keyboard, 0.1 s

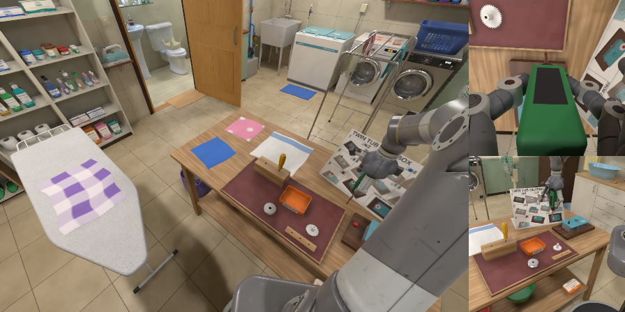R 501 628 447, 0 100 0, 65 0 76, 35, tips 0 -30 175, 30 94 176, 0 28 177, -30 95 176. Base. Camera 1680, 0 72 70, 100 0 0

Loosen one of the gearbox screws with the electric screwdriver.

> d19 f2 s13 x15
